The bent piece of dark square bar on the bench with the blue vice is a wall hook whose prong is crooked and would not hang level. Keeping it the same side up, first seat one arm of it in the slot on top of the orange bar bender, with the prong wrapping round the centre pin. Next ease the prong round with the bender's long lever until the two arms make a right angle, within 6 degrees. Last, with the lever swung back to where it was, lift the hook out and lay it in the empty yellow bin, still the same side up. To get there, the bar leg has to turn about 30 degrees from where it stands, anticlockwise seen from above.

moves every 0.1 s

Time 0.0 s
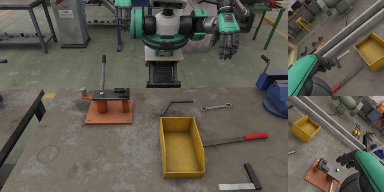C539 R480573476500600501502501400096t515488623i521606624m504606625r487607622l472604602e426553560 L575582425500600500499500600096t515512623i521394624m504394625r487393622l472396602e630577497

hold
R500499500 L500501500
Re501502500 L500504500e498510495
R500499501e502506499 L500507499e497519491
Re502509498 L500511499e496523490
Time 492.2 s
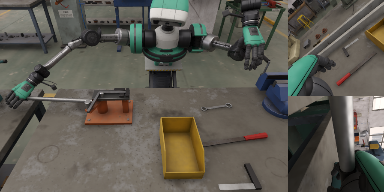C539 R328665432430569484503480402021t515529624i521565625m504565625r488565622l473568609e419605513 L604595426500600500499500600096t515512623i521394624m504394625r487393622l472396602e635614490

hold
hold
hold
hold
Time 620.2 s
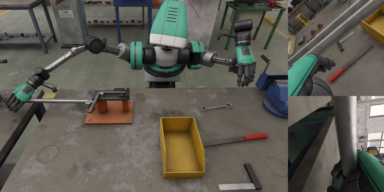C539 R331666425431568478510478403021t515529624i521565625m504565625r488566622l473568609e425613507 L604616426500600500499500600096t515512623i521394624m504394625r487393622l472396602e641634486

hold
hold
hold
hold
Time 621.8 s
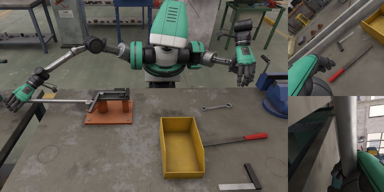C539 R331665425430568477510477403020t515530624i521565625m504565625r488566622l473568609e425613507 L604616426500600500499500600096t515512623i521394624m504394625r487393622l472396602e641634486

hold
Rt501507500
hold
hold
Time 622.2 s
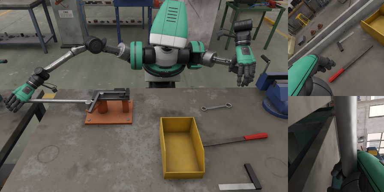C539 R331666425430568477510477403022t514528625i521565625m504565625r488566622l473568609e424613507 L604616426500600500499500600096t515512623i521394624m504394625r487393622l472396602e641634486

Rt502509499
hold
hold
R505502487504505500500
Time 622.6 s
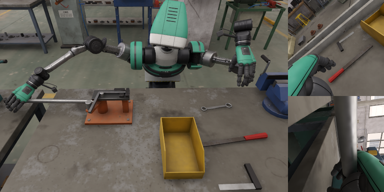C539 R331666425430568477510478403022t515528625i521565625m504565625r488566622l473568609e425613507 L604616426500600500499500600096t515512623i521394624m504394625r487393622l472396602e641634486

hold
Rt502510498
hold
hold
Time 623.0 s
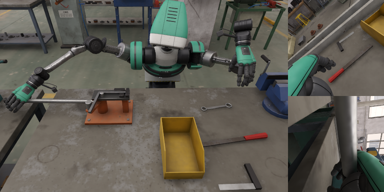C539 R331665425431568476511477403020t515530624i521565625m504565625r488566622l473568609e424613507 L604616426500600500499500600096t515512623i521394624m504394625r487393622l472396602e641634486

hold
hold
Rt502507499
Rt502506499
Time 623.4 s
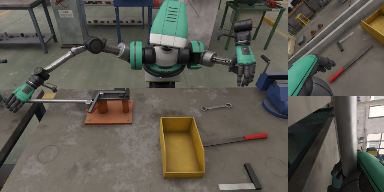C539 R331665425431568476511477403019t515530624i521565625m504565625r488566622l473568609e424613507 L604616426500600500499500600096t515512623i521394624m504394625r487393622l472396602e641634486

Rt502506500
Rt501506500
Rt501506500
hold
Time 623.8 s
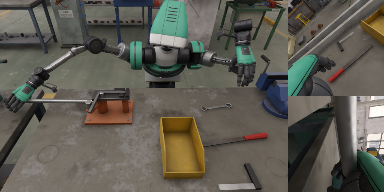C539 R331665425431568476511477403022t515528625i521565625m504565625r488566622l473568609e424613507 L604616426500600500499500600096t515512623i521394624m504394625r487393622l472396602e641634486

hold
hold
Rt502509499
hold
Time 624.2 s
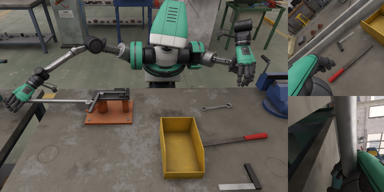C539 R331665425431568477511477403022t515528625i521565625m504565625r488566622l473568609e424613507 L604616426500600500499500600096t515512623i521394624m504394625r487393622l472396602e641634486

hold
hold
hold
Rt502509498
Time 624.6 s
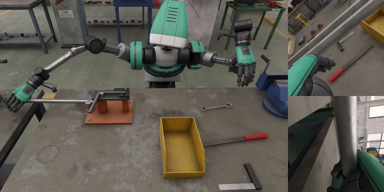C539 R331666425431568477511477403022t515528625i521565625m504565625r488566622l473568609e424613507 L604616426500600500499500600096t515512623i521394624m504394625r487393622l472396602e641634486

hold
Rt501509499
hold
hold
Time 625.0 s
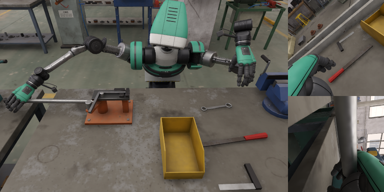C539 R331666425431568477511478403021t515529624i521565625m504565625r488566622l473568609e424613507 L604616426500600500499500600096t515512623i521394624m504394625r487393622l472396602e641634486

Rt502508499
hold
Rt502508499
hold
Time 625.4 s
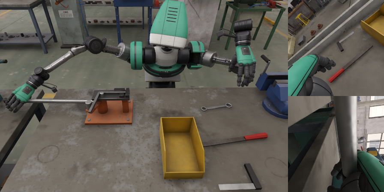C539 R331666425431568477511477403020t515530624i521565625m504565625r488566622l473568609e424613507 L604616426500600500499500600096t515512623i521394624m504394625r487393622l472396602e641634486

hold
R504502487t502507499
hold
hold
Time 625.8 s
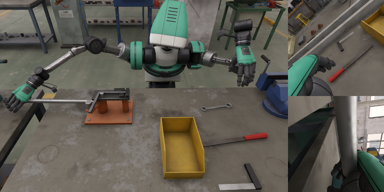C539 R331665425431568477511478403021t515529624i521565625m504565625r488566622l473568609e424614507 L604616426500600500499500600096t515512623i521394624m504394625r487393622l472396602e641634486

hold
hold
hold
hold
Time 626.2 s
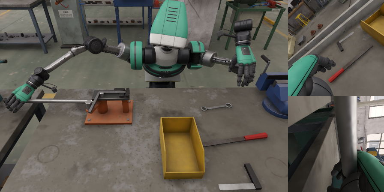C539 R331665425431568476511477403021t515529624i521565625m504565625r488566622l473568609e424614507 L604616426500600500499500600096t515512623i521394624m504394625r487393622l472396602e641634486

Rt501507499
hold
hold
hold
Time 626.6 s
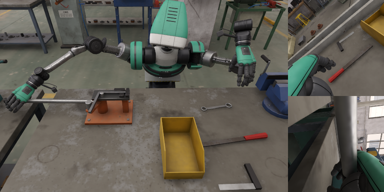C539 R331665425431568476511477403021t515529624i521565625m504565625r488566622l473568609e424614507 L604616426500600500499500600096t515512623i521394624m504394625r487393622l472396602e641634486

Rt501506500
hold
hold
Rt501508499
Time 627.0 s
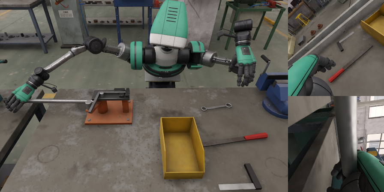C539 R331665425431568476511477403023t515527625i521565625m504565625r488566622l473568609e424614507 L604616426500600500499500600096t515512623i521394624m504394625r487393622l472396602e641634486

Rt501509499
hold
Rt501509499
hold
